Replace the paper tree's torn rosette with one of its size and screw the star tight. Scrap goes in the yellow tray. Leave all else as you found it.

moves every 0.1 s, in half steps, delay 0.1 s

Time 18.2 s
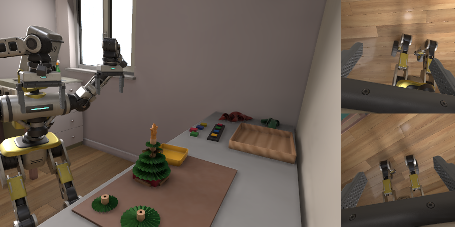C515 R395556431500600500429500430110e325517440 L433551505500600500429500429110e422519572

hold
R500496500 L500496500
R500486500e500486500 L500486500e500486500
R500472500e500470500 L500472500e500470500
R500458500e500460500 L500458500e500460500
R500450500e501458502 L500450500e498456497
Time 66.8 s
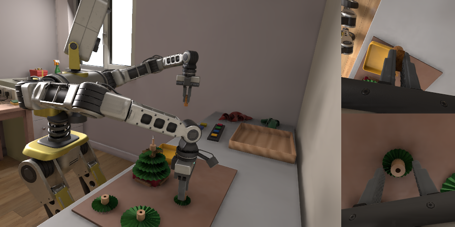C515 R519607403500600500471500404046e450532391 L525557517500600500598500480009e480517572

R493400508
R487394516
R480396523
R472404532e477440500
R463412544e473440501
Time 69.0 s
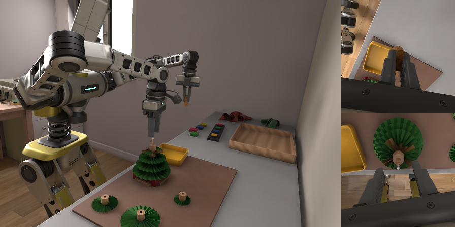C515 R491573436500600500471500404046e437505389 L525557517500600500598500480009e480517572

R500542500
R502548499
R500546500
R500538500
R500526500
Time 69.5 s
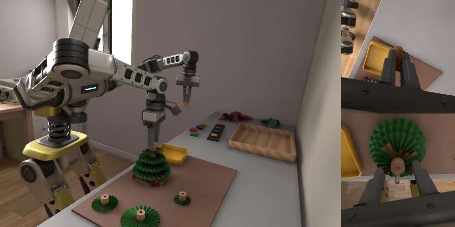C515 R491583436500600500471500404046e440509389 L525557517500600500598500480009e480517572

R500516500
R500508500
hold
R500500500
R500500500500500500475
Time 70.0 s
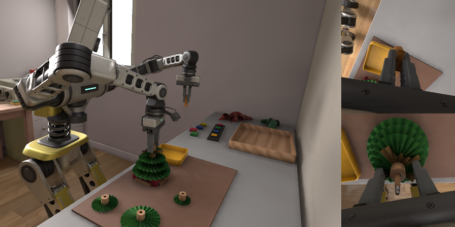C515 R491587436500600500471500404046e441511389 L525557517500600500598500480009e480517572

hold
hold
R500500500500500500497
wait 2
R500490500e495490504
R500476500e492484503
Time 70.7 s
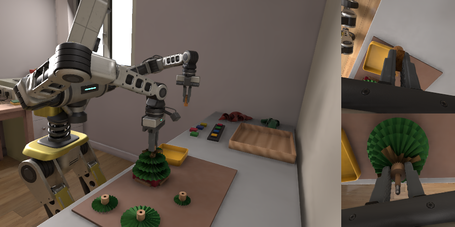C515 R491587436500600500471500404023e441511389 L525557517500600500598500480009e480517572

R500456500e488480501
R500438500e486476501
R500424500e482472504
R502418503e483470508
R508428519
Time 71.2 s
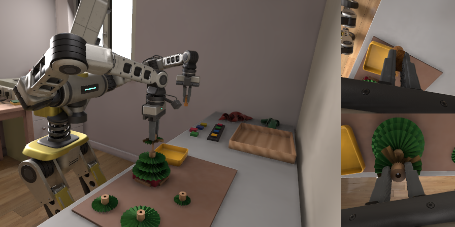C515 R491572436500600500471500404023e436503390 L525557517500600500598500480009e480517572

R517446540
R528470565
R537488586
R540506596e548506584
R540520596e545514587
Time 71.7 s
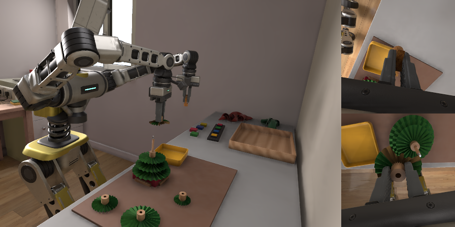C515 R497562452500600500471500404023e445502406 L525557517500600500598500480009e480517572

R538536590e543526581
R536552581e541536575
R530570568e535544564
R525584557e531552552
R518592542e527552540
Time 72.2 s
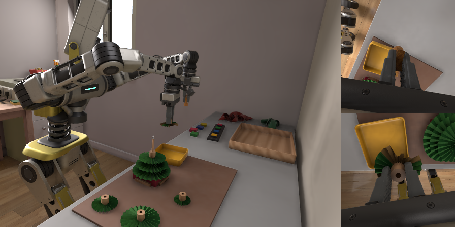C515 R506575473500600500471500404023e456512425 L525557517500600500598500480009e480517572

R514594530
R509586518
R504576512
R501560504
R501548502
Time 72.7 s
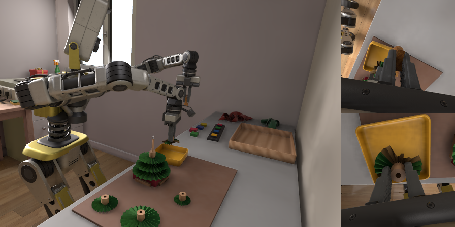C515 R509598480500600500471500404023e460524431 L525557517500600500598500480009e480517572

R500532500
R500518500
R500508500
hold
hold
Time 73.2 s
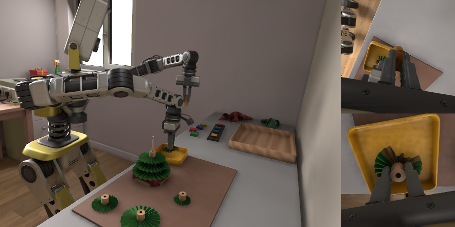C515 R509604480500600500471500404023e461527431 L525557517500600500598500480009e480517572

hold
R499510498
R500520497
R502528499
R501530502e506528501
R498528501e503526495
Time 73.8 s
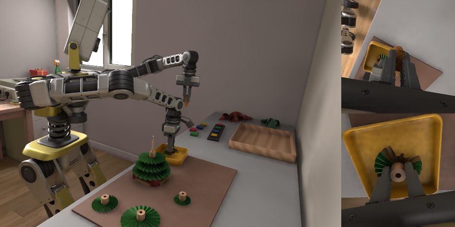C515 R509609480500600500471500404023e461531431 L525557517500600500598500480009e480517572

R500520500
R500512500
R500508500500500500523
hold
R500502500
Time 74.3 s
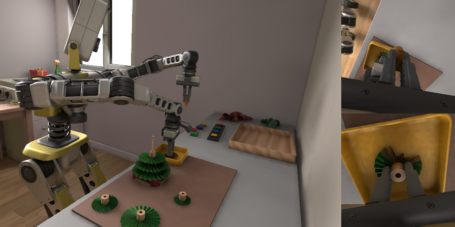C515 R509613480500600500471500404035e462534431 L525557517500600500598500480009e480517572

hold
R500500500
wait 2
R500490500
R500478500
R500456500
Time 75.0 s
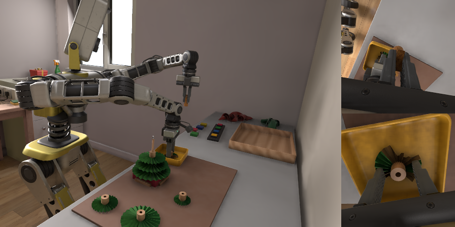C515 R509612480500600500471500404046e462533431 L525557517500600500598500480009e480517572

R499438498
R497416492
R492406486
R485402471
R475408459
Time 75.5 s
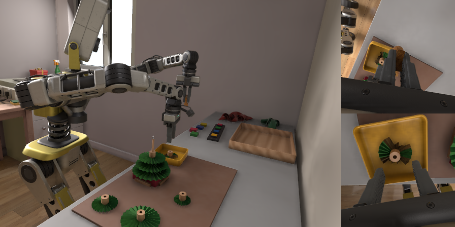C515 R507589476500600500471500404046e458520425 L525557517500600500598500480009e480517572

R467420445e467438439
R460432433
R455446423
R452458416
R449472413
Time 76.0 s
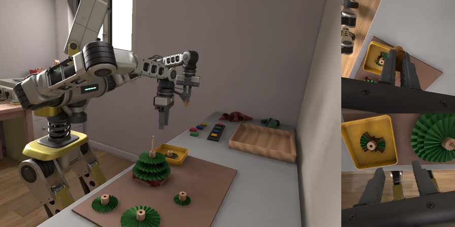C515 R498573460501600500471500404046e451508410 L525557517500600500598500480009e480517572

R448480411e443480418
R447488410e438486421
R447492407e434496422
R447500407e432506424
R445504408e429512429
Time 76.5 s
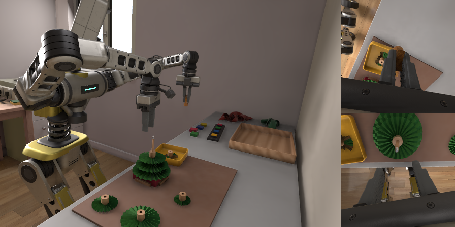C515 R484568436501600500471501404046e435504387 L525557517500600500598500480009e480517572

R447510410e427518433
R447516410e426526439
R448524411e424532443
R450534414e426540449
R454546419e431546455
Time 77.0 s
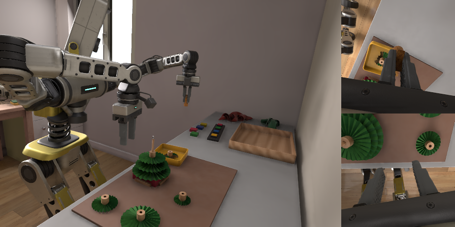C515 R468574409501600500471501404046e410512366 L525557517500600500598500480009e480517572

R457560427e437550463
R464572439
R472580451e460558475
R480578468e476552483
R487572480
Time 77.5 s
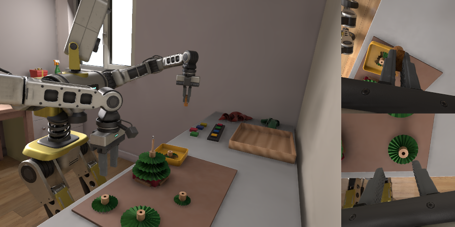C515 R459593394500600500471500404046e398527358 L525557517500600500598500480009e480517572

R494558489
R498546494e502524496
R499532498e502524496
R500520500e500512497
R500508500
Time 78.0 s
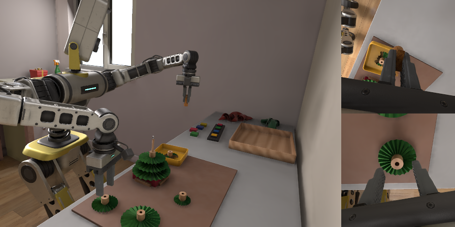C515 R458604393500600500471500404046e398532357 L525557517500600500598500480009e480517572

hold
hold
R500510503
R499520506
R498528504
R498530501
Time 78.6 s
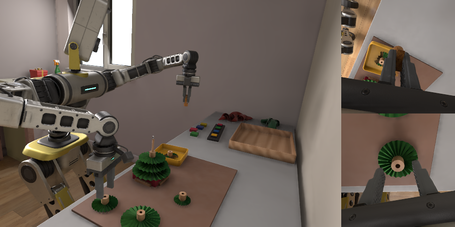C515 R458607393500600500471500404046e399533357 L525557517500600500598500480009e480517572

R500528500
R500524500
R500516500
R500510500
R500506500
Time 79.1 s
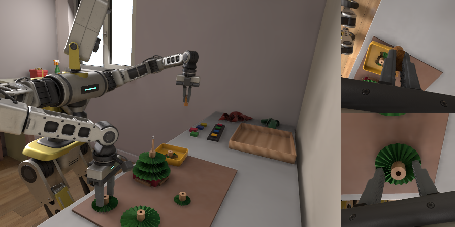C515 R458613393500600500471500404046e400535357 L525557517500600500598500480009e480517572

R500502500
hold
R500500500500500500475
hold
R500500500
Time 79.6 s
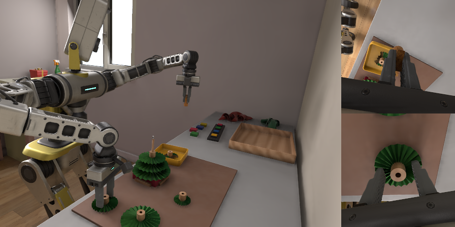C515 R458614393500600500471500404030e401535357 L525557517500600500598500480009e480517572

hold
hold
R500500500500500500497
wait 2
R500490500
R500476500
R500456500
R500436500
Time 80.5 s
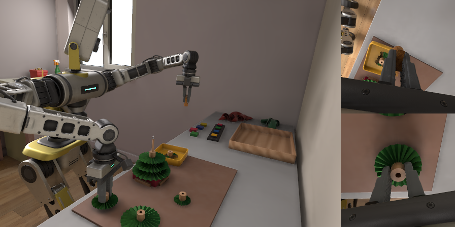C515 R458611393500600500471500404023e400534357 L525557517500600500598500480009e480517572

R502416503e490470503
R506402508
R512398516
R517400522
R526404533
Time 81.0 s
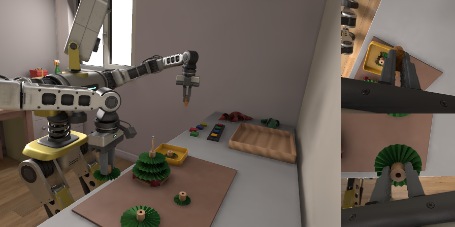C515 R460586396500600500471500404023e398527358 L525557517500600500598500480009e480517572

R533410542
R543422555e559444533
R549436566e566442542
R557452575
R562468579
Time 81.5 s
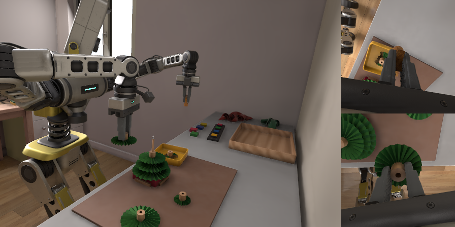C515 R471565410500600500471500404023e411514366 L525557517500600500598500480009e480517572

R563484580
R562494579
R554502572e563486557
R546512561e551490552
R535520544
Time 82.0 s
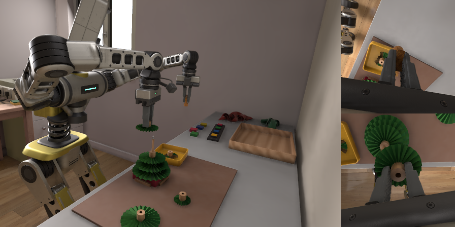C515 R487563432500600500471500404023e434507384 L525557517500600500598500480009e480517572

R522526528
R512522516
R505516506
R501510502
hold
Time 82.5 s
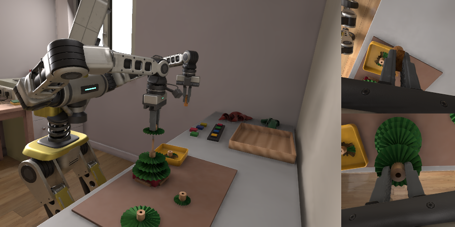C515 R491568436500600500471500404023e438509387 L525557517500600500598500480009e480517572

hold
hold
R499506498
R499512498
R500514500
R500514500
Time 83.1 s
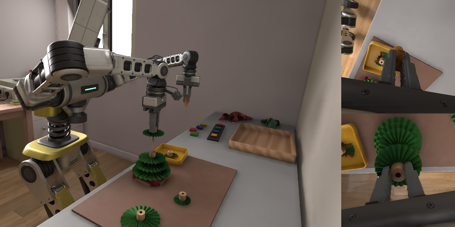C515 R490569436500600500471500404023e438510387 L525557517500600500598500480009e480517572

R500512500
R500510500
R500506500
hold
hold
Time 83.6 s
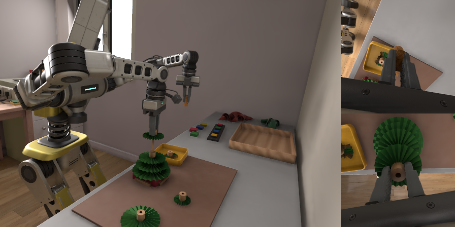C515 R490572436500600500471500404023e439511386 L525557517500600500598500480009e480517572

R500510500
R500522500
R500538500
R500548500
R500550500
R500542500
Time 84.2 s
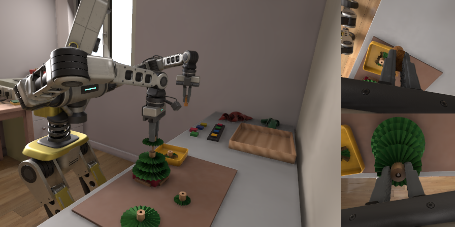C515 R491579436500600500471500404023e440514386 L525557517500600500598500480009e480517572

R500530500e503506500
R500518500
R500508500
R500506500500500500523
hold
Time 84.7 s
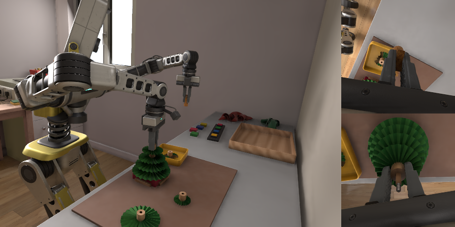C515 R491586436500600500471500404023e441516386 L525557517500600500598500480009e480517572

hold
hold
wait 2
R500490500
R500476500
R500456500
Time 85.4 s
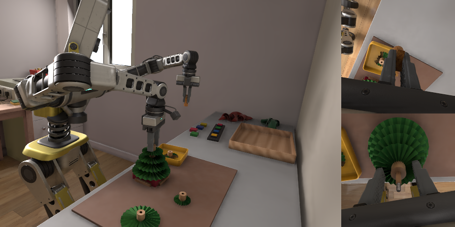C515 R491585436500600500471500404046e441516386 L525557517500600500598500480009e480517572

R499438498
R500424500
R503426495
R525442473
R546462446e500494503
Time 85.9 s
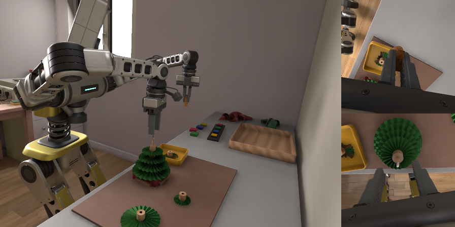C515 R491568435500600500471500404046e438510386 L525557517500600500598500480009e480517572

R561486426e507506502
R568504421
R566524422
R563540425
R555562434
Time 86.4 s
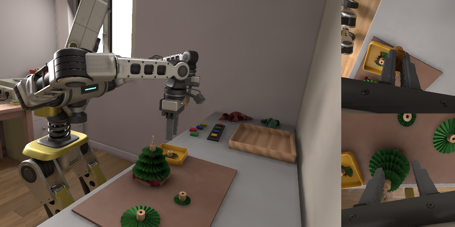C515 R508568416500600500471500404046e441514387 L525557517500600500598500480009e480517572

R546578446
R535590460
R526594472
R516590482
R510580490
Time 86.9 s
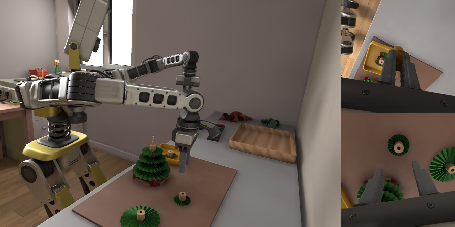C515 R518592404499600500471500404046e448530389 L525557517500600500598500480009e480517572

R505564496e508526504
R502548499
R500532500
R500520500
R500510500
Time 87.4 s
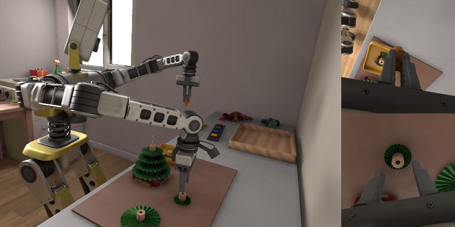C515 R519604403500600500471500404046e449535390 L525557517500600500598500480009e480517572

hold
hold
hold
R502508499
R502518499
R500528500
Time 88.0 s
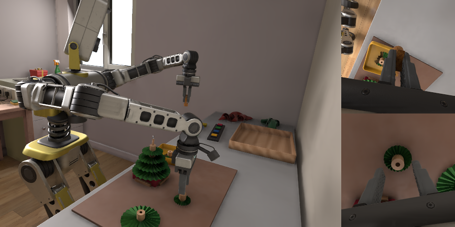C515 R519606403500600500471500404046e450536390 L525557517500600500598500480009e480517572

R500530500
R500528500
R500524500
R501516502
R500510500
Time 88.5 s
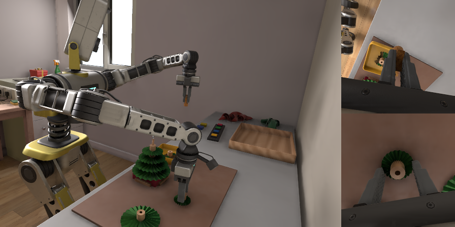C515 R519613403500600500471500404046e450539390 L525557517500600500598500480009e480517572

R500504500
hold
R500500500500500500475
hold
hold
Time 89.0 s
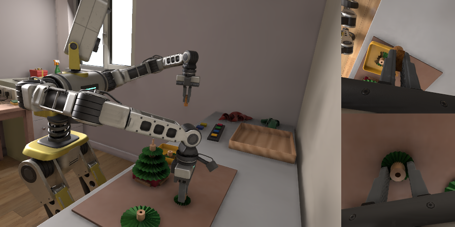C515 R519614403500600500471500404023e450540391 L525557517500600500598500480009e480517572

hold
hold
R500500500500500500497
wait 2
R500490500
R500476500
R500452500
R500434500
R498412504
